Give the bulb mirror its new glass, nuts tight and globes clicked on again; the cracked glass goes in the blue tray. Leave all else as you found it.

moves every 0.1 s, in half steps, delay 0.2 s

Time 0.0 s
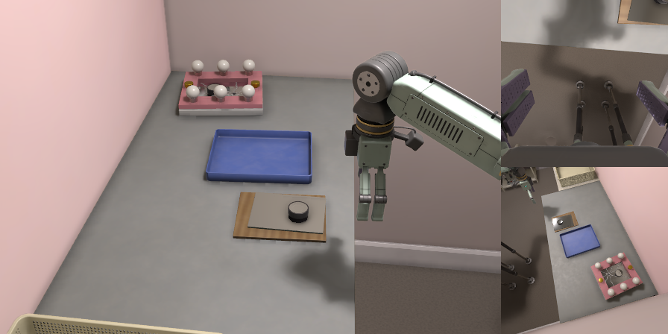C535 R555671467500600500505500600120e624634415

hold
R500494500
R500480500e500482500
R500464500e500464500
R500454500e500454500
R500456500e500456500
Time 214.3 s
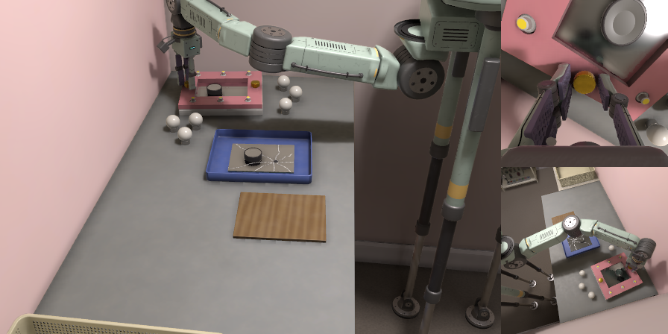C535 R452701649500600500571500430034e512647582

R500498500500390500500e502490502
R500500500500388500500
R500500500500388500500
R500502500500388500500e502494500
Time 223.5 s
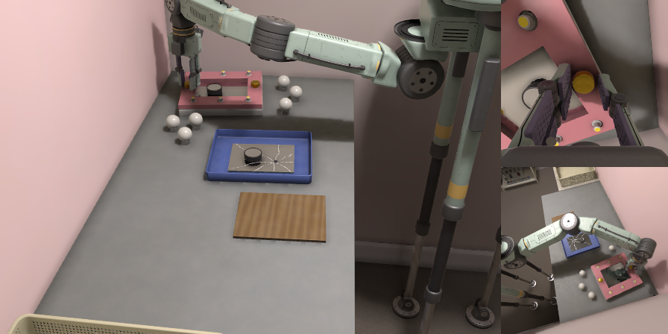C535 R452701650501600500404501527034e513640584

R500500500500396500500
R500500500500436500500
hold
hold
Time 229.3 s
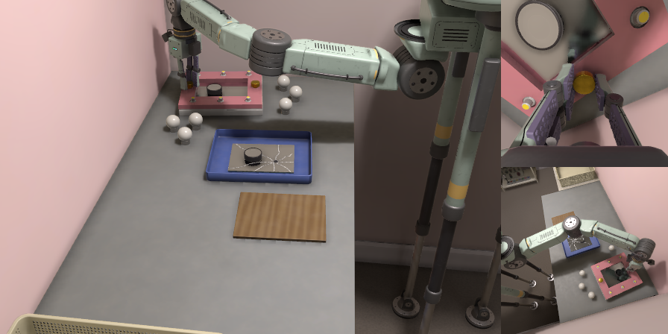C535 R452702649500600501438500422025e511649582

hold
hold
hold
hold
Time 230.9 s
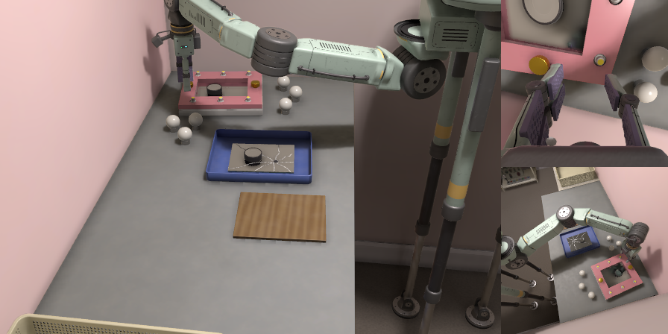C535 R452693631499600499526500403051e514642566

R503500440500406500500e516488453
R503500442500408500500e516490457
R503500444500410500500e517490459
R503500442500408500500e517492459
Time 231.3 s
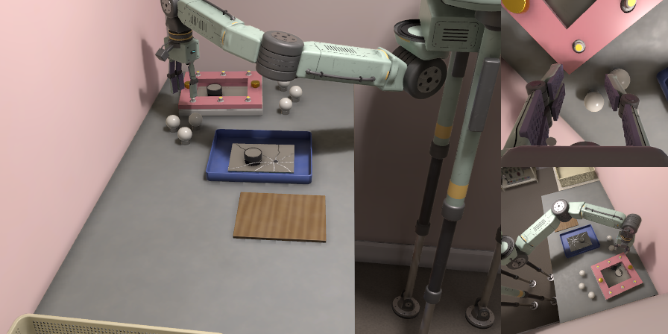C535 R453692617500600500586500450051e518640553

R505502442500408500500e519488459
R503504442500408498500e521486464
R503504444500408498500e521490466
R502504446500408500500e523488466
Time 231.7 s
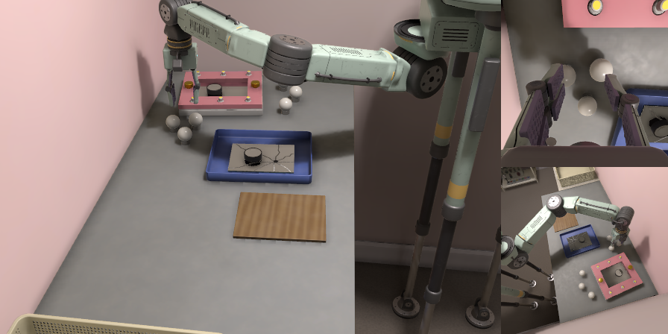C535 R454693604500600499599500517051e522637544

R502506450500410500500e521488470
R504506456500410500500e518490475
R501508464500408500500e516490481
R502510470500410500500e513486487
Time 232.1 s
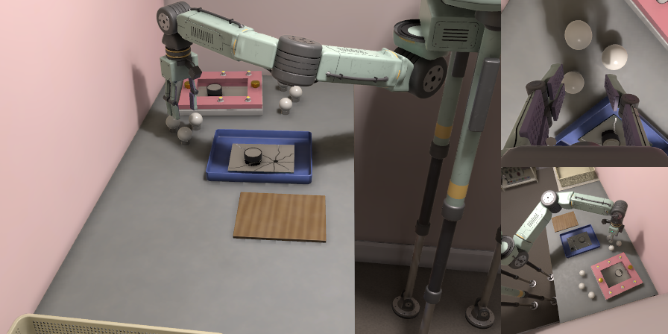C535 R454694593500600500566500576051e527635538

R502510480500424500500
R501510486500440500500
R500506494500468500500
R500502498500490500500
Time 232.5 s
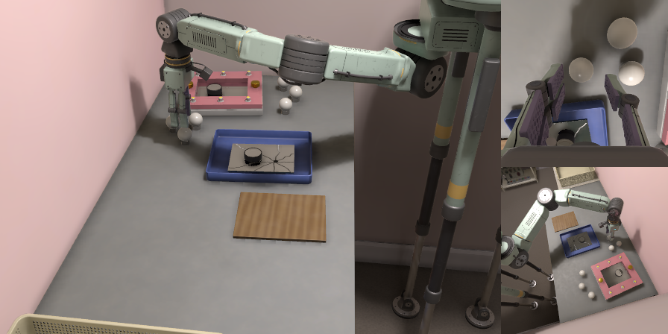C535 R455696587500600500510500600051e529633535

hold
hold
R500520500
R500542500
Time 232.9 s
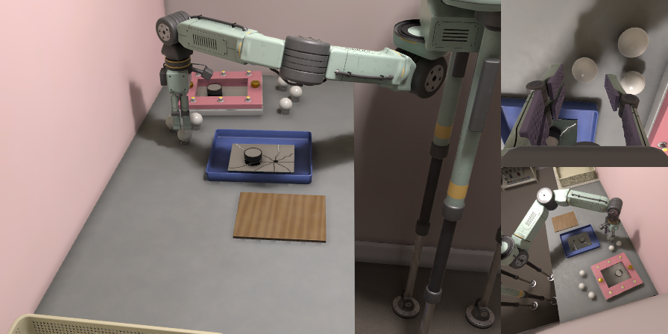C535 R455696587500600500501500600051e529633535

R500552500e494522496
R500548500e496516498
R500534502
R500518500
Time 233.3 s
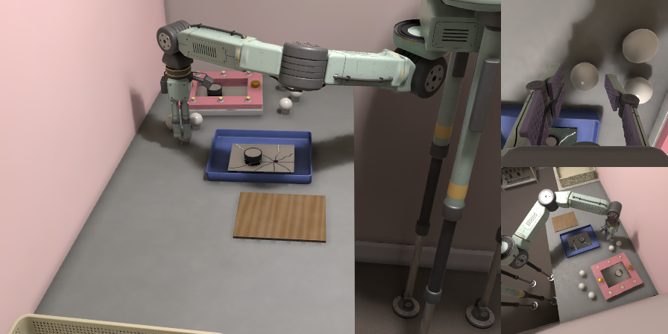C535 R455705587500600500501500600051e528637534

R500508500
hold
hold
R500500500500500500477
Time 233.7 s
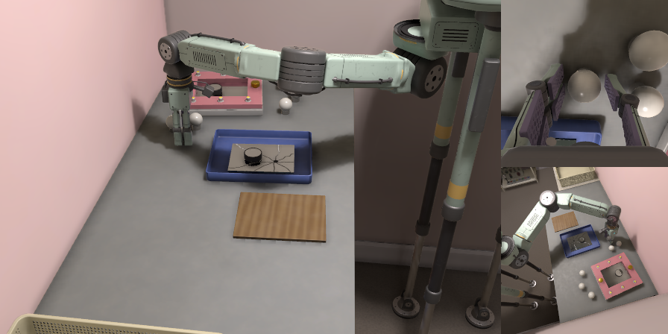C535 R455709587500600500501500600051e528638534

hold
hold
hold
hold
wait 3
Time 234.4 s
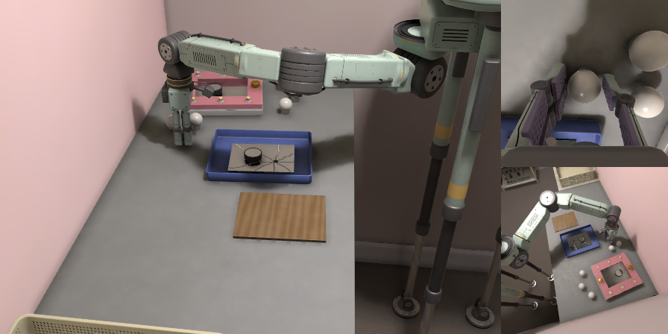C535 R455709587500600500501500600041e528638534

hold
hold
hold
hold
